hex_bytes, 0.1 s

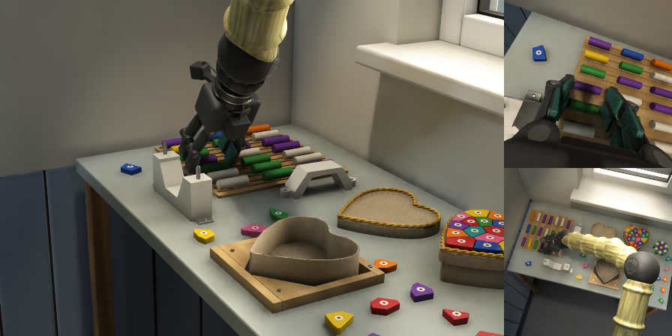R -63 457 1280, -27 82 50, 88 -1 48, 58. Camera 1295, 1 35 94, 100 -1 0

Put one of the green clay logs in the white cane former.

7F98068038008008007CF
